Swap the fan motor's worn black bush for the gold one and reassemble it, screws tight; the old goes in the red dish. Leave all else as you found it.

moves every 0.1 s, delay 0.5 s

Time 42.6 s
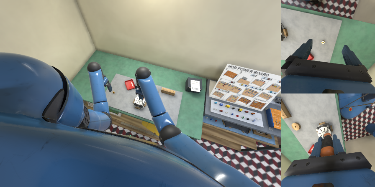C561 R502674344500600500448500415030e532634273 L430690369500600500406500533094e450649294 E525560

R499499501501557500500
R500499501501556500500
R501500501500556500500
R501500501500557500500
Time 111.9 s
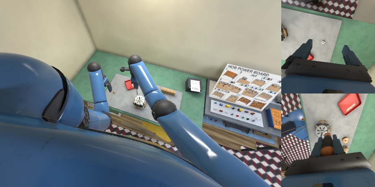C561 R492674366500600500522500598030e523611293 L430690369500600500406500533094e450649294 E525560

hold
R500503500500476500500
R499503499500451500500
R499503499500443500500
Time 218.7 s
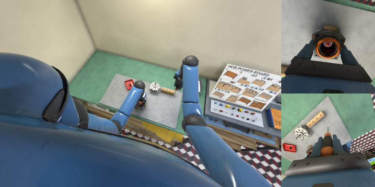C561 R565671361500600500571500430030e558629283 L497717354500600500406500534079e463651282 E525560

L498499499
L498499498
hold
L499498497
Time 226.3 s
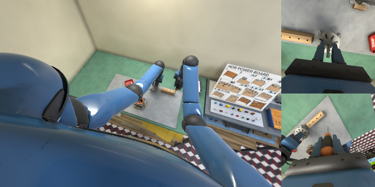C561 R565671361500600500571500430030e558629283 L531706388500600500406500533026e490626323 E525560

hold
hold
L500489500
L500478499
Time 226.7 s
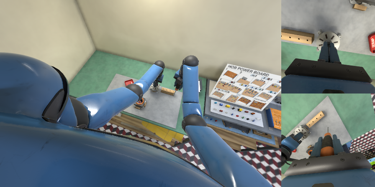C561 R565671361500600500571500430030e558629283 L531706388500600500406500533007e490626323 E525560

L498471498
L494470493
L488476487
L482485482
L474493475
L469497469
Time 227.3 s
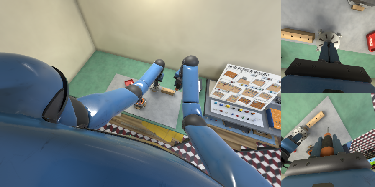C561 R565671361500600500571500430030e558629283 L530702388500600500406500533007e489627321 E525560

L466499465
L465499465
L466499465
L468499467
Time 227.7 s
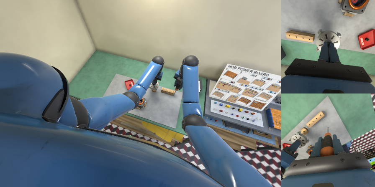C561 R565671361500600500571500430030e558629283 L525692383500600500406500533007e484635315 E525560

L474500473500501500500
L480500479
L487501487
L493502493
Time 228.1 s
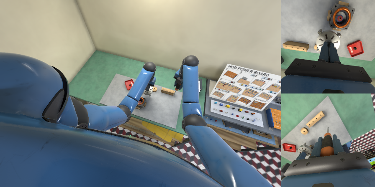C561 R565671361500600500571500430030e558629283 L511691369500600500406500533007e473645299 E525560

L497501498
hold
hold
hold
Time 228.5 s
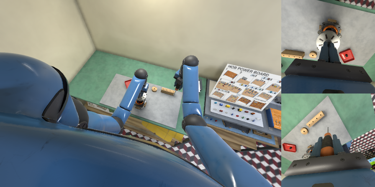C561 R565671361500600500571500430030e558629283 L499692357500600501406500534007e465650287 E525560

L500499499
L500501499
L500503499
L500503499
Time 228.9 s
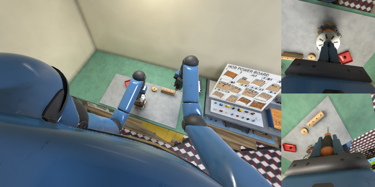C561 R565671361500600500571500430030e558629283 L497693355500600500406500534007e464651284 E525560

L500503499
L500503499
L500504499
L500503499
L500502500
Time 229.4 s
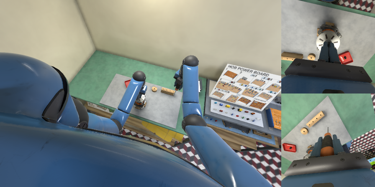C561 R565671361500600500571500430030e558629283 L497694355500600500406500534007e464651284 E525560

L500502500
L500502500
L500503499
L500503499
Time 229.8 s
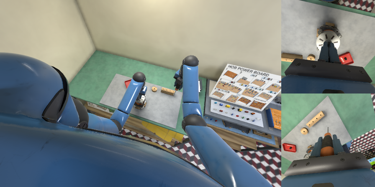C561 R565671361500600500571500430030e558629283 L497696355500600500406500534007e463651284 E525560

L500502499
L500502500
L500502500
L500502500
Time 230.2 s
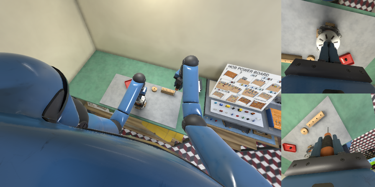C561 R565671361500600500571500430030e558629283 L497698355500600500406500534007e463651283 E525560

L500503499
L499503499
L500498499
hold
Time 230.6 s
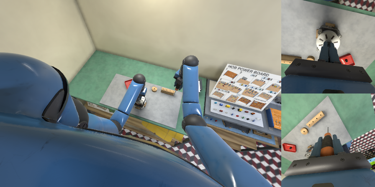C561 R565671361500600500571500430030e558629283 L497700355500600500406500534007e463651283 E525560

hold
hold
hold
hold
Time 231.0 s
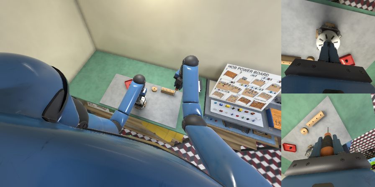C561 R565671361500600500571500430030e558629284 L498701355500600501406500534007e463651283 E525560

hold
L499499500
L499499501
L500499501
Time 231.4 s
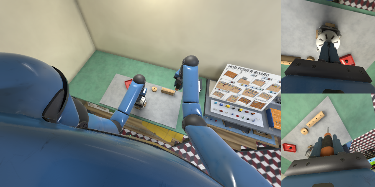C561 R565671361500600500571500430030e558629283 L497701355500600500406500534007e463651283 E525560

L500499500
L499498499
hold
hold
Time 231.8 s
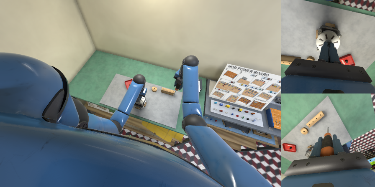C561 R565671361500600500571500430030e558629283 L497701355500600500406500534007e463651283 E525560

L500499498
hold
L501498499
hold
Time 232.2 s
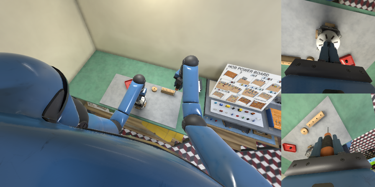C561 R565671361500600500571500430030e558629283 L497701355500600500406500534007e463651283 E525560

L501498499
L501498500
hold
hold
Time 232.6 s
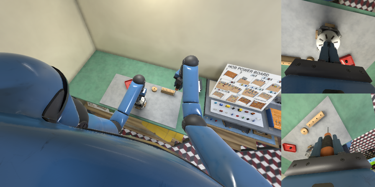C561 R565671361500600500571500430030e558629283 L497701355500600500406500534007e463651283 E525560

L500498501
hold
L499498501
L499499500
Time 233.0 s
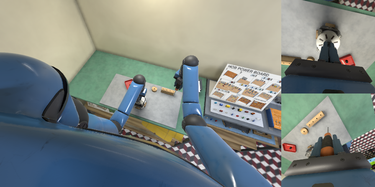C561 R565671361500600500571500430030e558629283 L498701355500600500406500534007e463651283 E525560

L500501499
L500502499
L500502499
L500502499
